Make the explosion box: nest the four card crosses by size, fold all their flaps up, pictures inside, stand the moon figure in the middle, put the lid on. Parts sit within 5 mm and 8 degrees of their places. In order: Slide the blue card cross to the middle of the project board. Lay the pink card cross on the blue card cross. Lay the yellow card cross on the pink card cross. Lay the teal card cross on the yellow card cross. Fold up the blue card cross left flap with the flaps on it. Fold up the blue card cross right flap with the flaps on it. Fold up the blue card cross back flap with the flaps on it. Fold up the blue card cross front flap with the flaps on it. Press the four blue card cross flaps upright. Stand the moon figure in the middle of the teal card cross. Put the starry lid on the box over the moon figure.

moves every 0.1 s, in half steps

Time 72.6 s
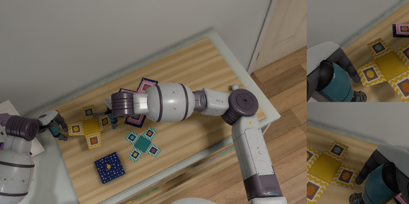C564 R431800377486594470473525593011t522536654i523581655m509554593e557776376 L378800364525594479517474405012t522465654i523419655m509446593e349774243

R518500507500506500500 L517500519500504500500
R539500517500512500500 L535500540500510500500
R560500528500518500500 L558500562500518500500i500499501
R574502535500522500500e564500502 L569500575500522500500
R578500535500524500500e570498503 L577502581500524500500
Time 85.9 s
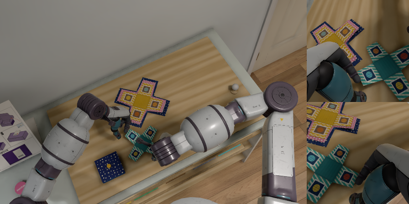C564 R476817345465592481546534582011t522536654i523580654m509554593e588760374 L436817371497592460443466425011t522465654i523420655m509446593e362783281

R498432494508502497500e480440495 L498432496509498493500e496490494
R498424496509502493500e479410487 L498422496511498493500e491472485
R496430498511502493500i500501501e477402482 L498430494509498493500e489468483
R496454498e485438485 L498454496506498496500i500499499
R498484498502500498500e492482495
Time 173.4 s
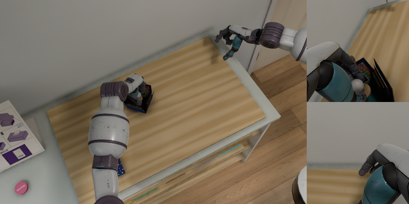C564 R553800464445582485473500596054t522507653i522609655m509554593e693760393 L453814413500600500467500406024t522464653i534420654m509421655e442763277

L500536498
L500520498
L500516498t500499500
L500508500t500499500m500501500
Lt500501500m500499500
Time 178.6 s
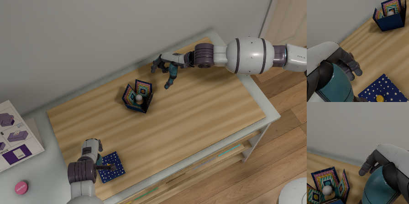C564 R481800428453582467442500582054t522507653i522609655m509554593e636760409 L415808339500600500527500404053t521478653i534405655m509405654e442761202

R500502502 L553548463500464500500t500511500i500490500m500490500e513506451
L534530476500476500500t500511500i500489500m500489500
L512508493t500511500i500489500m500489500
Lt500511500i500489500m500489500
Lt500511500i500489500m500489500
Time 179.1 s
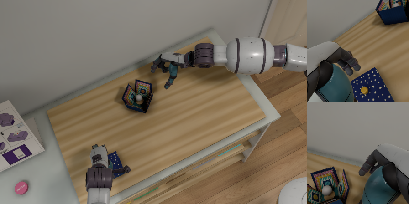C564 R481800429453582467442500582054t522507653i522609655m509554593e636760409 L423814334500600500543500410091t521497653i534386655m509386654e444762196

Lt500511500i500490500m500489500
Lt500511500m500489500
Lt500510499i500490499m500490500
Lt501507499m500493500
hold
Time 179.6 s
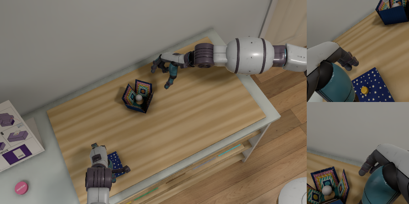C564 R481800428453582467442500582054t522507653i522609655m509554593e636760409 L423814334500600500543500410119t521513652i534371654m509371654e444762196

L500502500t500501500
L500518502
L500540504500502500500
L500552504
L500548502t500498501i500502501m500502500
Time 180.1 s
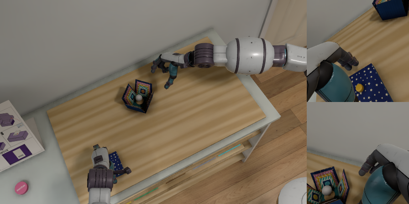C564 R481800429453582467442500582054t522507653i522609655m509554593e636760409 L422822334500600500542500409119t521514652i534370654m509370654e443764196

L500534500
L500520500
L500510500
hold
hold
L500500500t500496501i500500499m500502500
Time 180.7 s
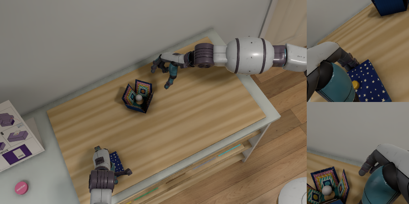C564 R481800429453582467442500582054t522507653i522609655m509554593e636760409 L422826334500600500542500409118t521511653i534374655m509372654e443765197

Lt500493501i500504500m500506500
Lt500490500i500506499m500509500
Lt500492500i500502499m500510500
Lt500504499i500493498m500510500
Lt500504500i500495500m500499500
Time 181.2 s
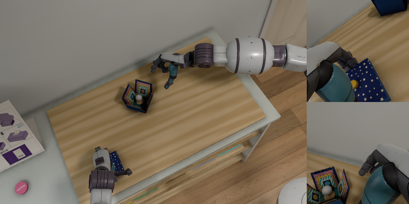C564 R481800429453582467442500582054t522507653i522609655m509554593e636760409 L422826334500600500542500409101t522503654i534380655m509381654e443765197

Lt500497501m500498500
Lt500491502i500504501m500499500
L500496500t500491501i500505500m500504500
L500486500t500495501i500503500
L500468500i500501500m500505500
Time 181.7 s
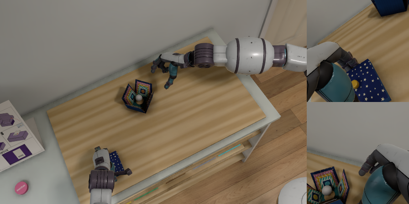C564 R481800429453582467442500582054t522507653i522609655m509554593e636760409 L422825334500600500542500409101t522502655i534380656m509381654e443765197

L500436500t499496500i500501500m500506500e500480500
L500408500e502472502
L500394502e502472506
L502408500t500494501i500501500m500506500e499478510
L500446502e499488508
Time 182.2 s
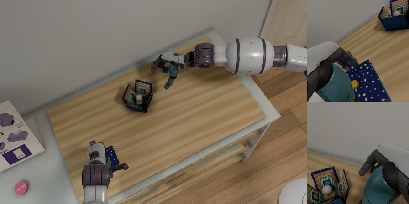C564 R481801428454582467442500582054t522507653i522609655m509554593e636760409 L423804334500600500542500409100t521502654i533381656m509382654e444759197

Li500501500e500494504
L498504498
hold
hold
R498514500491500511500 L509500539502514498500
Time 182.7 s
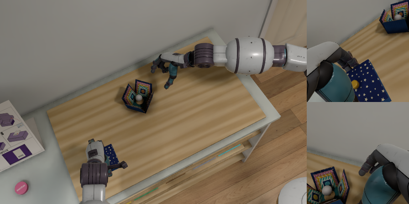C564 R481800428453582467442500582054t522507653i522609655m509554593e636760409 L422801334500600500542500409100t521502654i533381655m509382654e444759197

R496528498484500523500 L517498579504526496500
R496542502480500527500 L521500602504530494500e487484583
R496538502480500529500e522560503 L521498602504530494500
R496536500480500529500 L520494595506530496500
R494526496480500529500 L520490594508528497500
